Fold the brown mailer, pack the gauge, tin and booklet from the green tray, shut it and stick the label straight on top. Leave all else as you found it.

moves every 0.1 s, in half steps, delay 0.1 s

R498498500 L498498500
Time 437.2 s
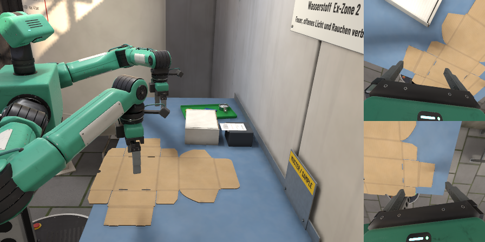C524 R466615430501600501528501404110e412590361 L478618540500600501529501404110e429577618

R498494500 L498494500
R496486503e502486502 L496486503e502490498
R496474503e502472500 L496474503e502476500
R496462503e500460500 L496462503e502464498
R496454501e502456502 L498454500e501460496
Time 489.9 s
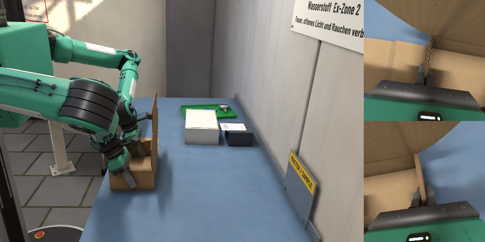C524 R462658460545589494499493400013e452557389 L462662520537593502503501400003e434581606

R500530500
R500530500490504498510
R500528500490504496509
R502524500
R502528502494506494500
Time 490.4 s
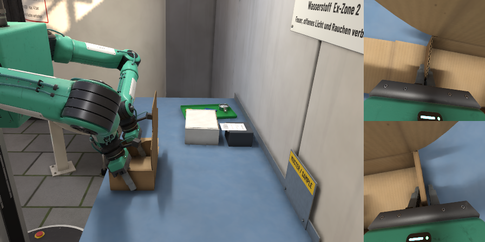C524 R462659460543590492499492400022e453558390 L462662520537593502503501400003e434581606

R502530502
R504532502
hold
hold
R504528500492504490496 L498508498498502500531
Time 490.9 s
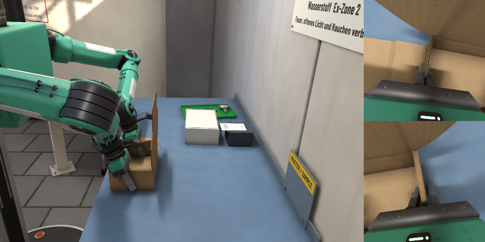C524 R462660460542591493499493400022e452558390 L462662520537593502503501400003e434581606

R504520502
R504512502492506490496
hold
R504512500492504490496
hold
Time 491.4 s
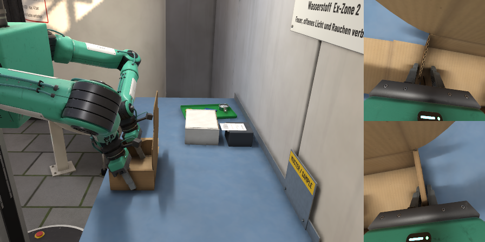C524 R462659460542590493499492400015e453558390 L462662519537593501502500400034e434581606

hold
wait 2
L488476504
R504514500492504492500 L474442504e500472514
L466414501e502458516
R502514496 L462404503500500500514e500454518
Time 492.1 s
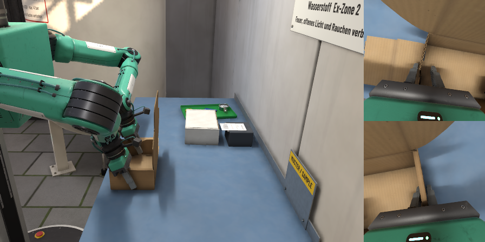C524 R462659461543590493499492400015e453558390 L458654520537593501502500400034e434579608

L466412523498500506500e483448536
Re508510522 L475430550498500514500
L491466580496500520500
L506498600496500522500
L512520608496500522500
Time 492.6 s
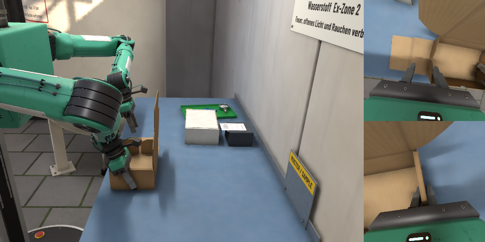C524 R462659461543590493499492400015e453558391 L452637533526596498502497400048e426566621

L514534604496502522500e421488559
L515552594496502522500e441494539
L515564580496500522500
L509572550496500520500
L502572522498500516500
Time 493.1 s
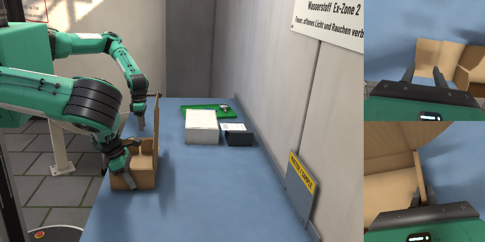C524 R462659461543590492499492400015e453557391 L456650558506600493502493400048e406564635

L498556504500500508500
L498538500
L498526498
L500520498
L500514500
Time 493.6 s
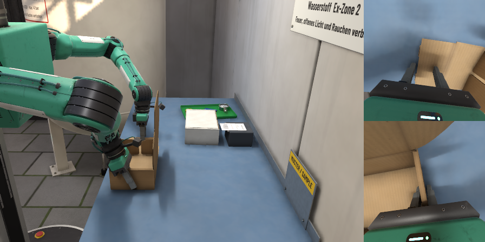C524 R462659461543590492499492400015e453557391 L456663559500600492503492400048e408569634

L500510500
hold
R502514496492504494496
hold
hold
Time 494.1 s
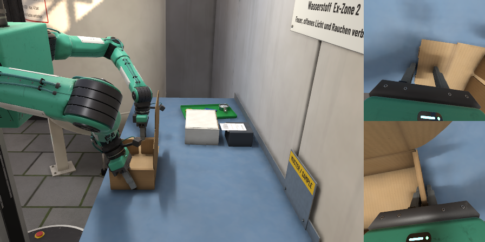C524 R462659461543590492498492400014e453557392 L456663559500600493503493400048e409570633

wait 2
L498504500
L498500500
L498500494
L498500488
L498500484e512500492
L498498484e510494496
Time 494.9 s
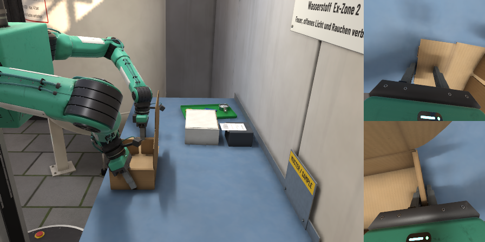C524 R462659461543590492498492400014e453558391 L456663559500600493503493400048e409570633

L498490486494500500500
R502514494494502494500 L498480486490500500500
L498470486486500500500
L498462482482500500500
L498456476478500500500
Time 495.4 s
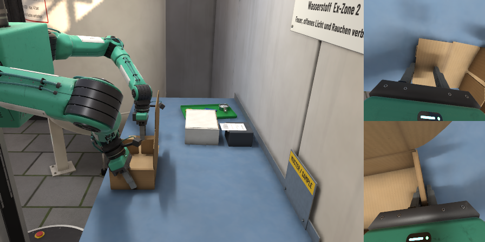C524 R462659461543590492498492400014e453558391 L456660558500599489503489401050e408568634

L498454472476500500500
L501456466476500500500
L501462462476500498494
L501470458478500498500
L499480456486502500485
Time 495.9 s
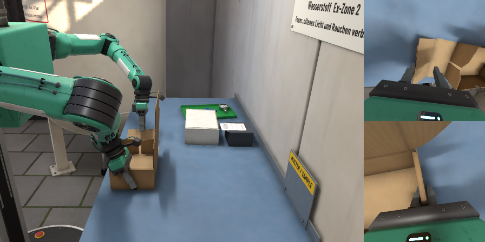C524 R462659461543590492498492400014e453558391 L456648553501596471503471404048e402565638

L499496454502502502500
L499514456516500502488e559502467
L499528462526500500500
R502514494494502494500 L498542474532502500492
L498548486534502503500
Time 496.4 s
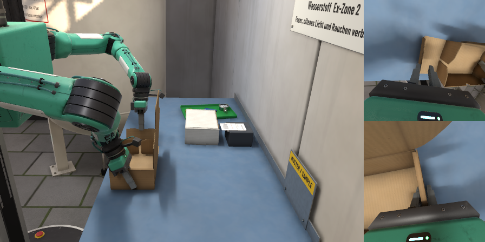C524 R462659461543590492498492400014e453558392 L457643544501598479503479402022e412564632

L498550498534500503500
L498550512524498500500
L500528516510500498486
hold
L496494500
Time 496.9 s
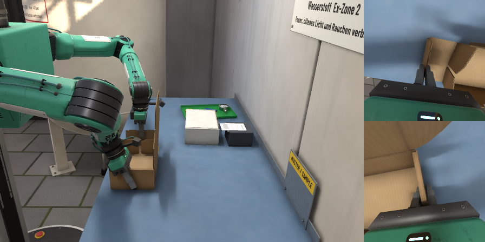C524 R462659461543590492498492400014e453558391 L457651544500600504503504400003e423566623

hold
hold
hold
L498490498502500500507
L498480496506500500500
L498470490508500500500
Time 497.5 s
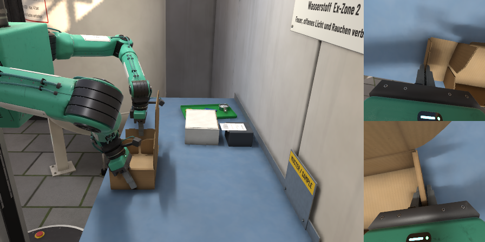C524 R462659461543590492499492400014e453558391 L456650544500600504503504400002e423565623

L498464486510500500507
L498460480512500500500e532476471
L498458474512500500500
L500460468512502498500
L501464464512502498500
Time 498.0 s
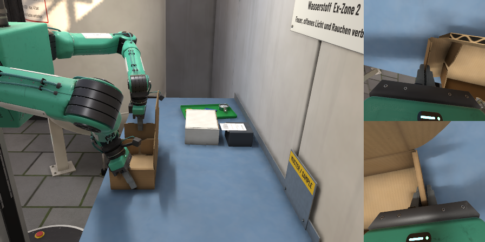C524 R462659461543590492499492400014e453558392 L456640540499599514503514401003e430560617

L501468460512500500500
L501472456510500500500
L501478454510500500500
L501482454510502500500
L501488458508502500500
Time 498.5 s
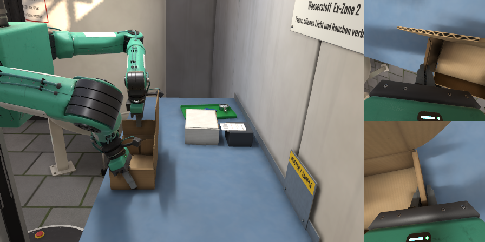C524 R462659461543590492499492400014e453558391 L457632529499597526503526404003e441557603

L499494464506500500500e525494456
L498498474504500498500
L498500484502500498521
hold
hold
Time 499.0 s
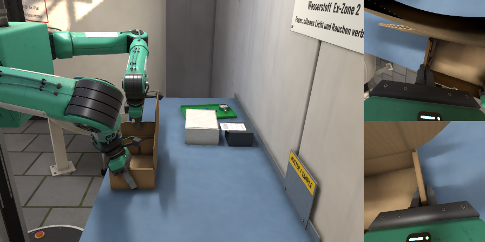C524 R462659461543590492499492400014e453558392 L457630521499594533503533406004e447555592

hold
L500498502498500500512
L500486514484500500500
L500474528470500500508
L497472542464500499500
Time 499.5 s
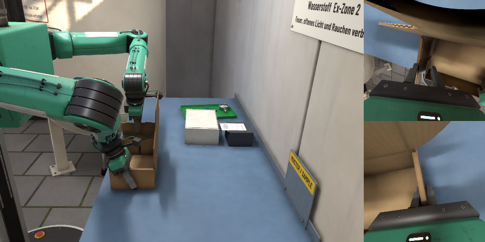C524 R462659461543590492498492400014e453558392 L457629522499596528503528404036e445555596

L497476552464500499506
L497486570464500497500
L499496590462500497506
L500510604462500499500e358510612
L502524608464500499506
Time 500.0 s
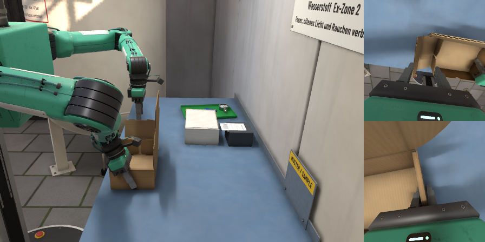C524 R462659461543590492498492400014e453558391 L456624539500600493503493400056e419557627

L504538600464500499500
L507548584464500499504
L503562558466500497500
L500570530468500498504
L500564510474500500500
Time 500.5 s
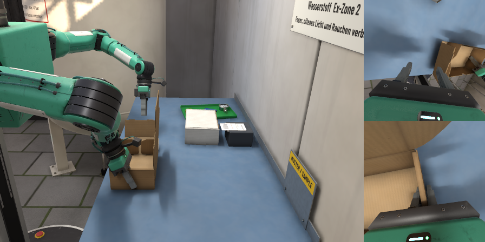C524 R462659461543590492499492400014e453558391 L458636564501591459503459409066e388561644

L500548496482500500500
L498526492490500498500
hold
hold
hold
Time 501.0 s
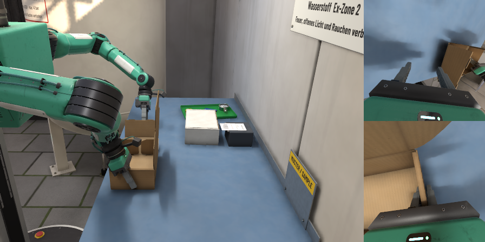C524 R462659461543590492499492400014e453558391 L458647565502584445502445416070e386565644

hold
hold
L500498498
L500498496
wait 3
L502500472494500500510
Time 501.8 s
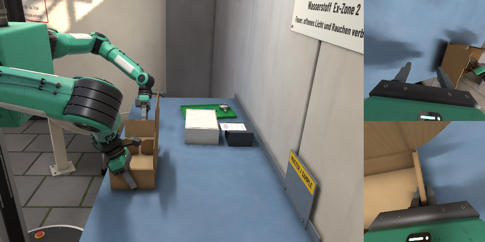C524 R462659461543590492499492400014e453558391 L458647564502584445502445416070e386566644

L507502444488500500518e534512487
L507500428484500500500e538514485
L503496422482500500510e534518485
L499500422478500500500
L499504426476500500500
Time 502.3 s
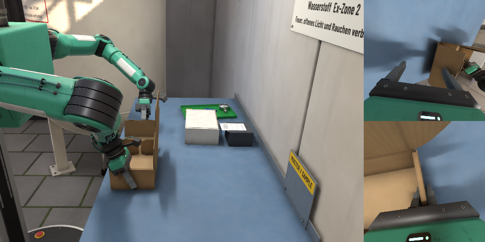C524 R462659461543590492499492400014e453558391 L459647550502577436502436423098e393569641

L501500432484500500500
L501490438492500500494
L501484446500500498500
L499484454504502498479e538490483
L501486456504502500500e538490483
